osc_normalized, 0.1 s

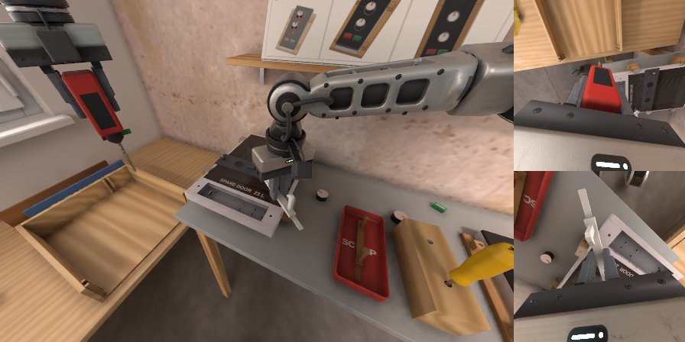R 395 -50 136, 0 0 -100, -39 92 0, 15. L 451 302 310, 0 0 -100, 65 -76 0, 42. Base. Head 0 40. Camera 125 0 427, 76 0 -64, 0 -100 0

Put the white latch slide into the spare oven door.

[0.036, 0.163, -0.010, -0.005, 0.005, 0.249, 1.00, 0.000, 0.000, 0.000, 0.000, 0.000, 0.000, 0.42, 0.000, 0.000, 0.000, 0.000, 0.000]
